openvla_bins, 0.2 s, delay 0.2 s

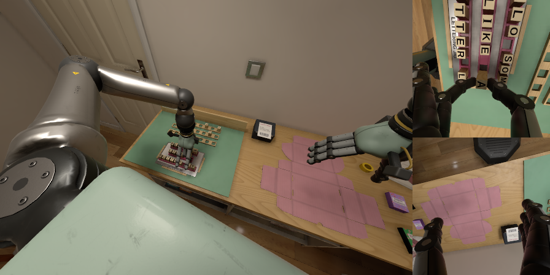R 367 74 367, 0 61 80, -88 -37 28, 126, tips 0 -75 145, 23 74 147, 0 74 147, -23 74 147. L -88 77 709, -3 65 76, 34 -71 62, 13, tips 0 17 144, 23 -89 140, 0 -14 146, -23 -84 143. Base. Head 28 53. Camera 713, 0 -60 -80

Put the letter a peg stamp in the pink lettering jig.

128 128 128 128 128 128 255 128 128 128 128 128 128 128 128 128 128 128 128 128 137 139 128 128 128 0 128 128 128 128 128 128 128 128 128 128 128 128 128 128 128 128 128
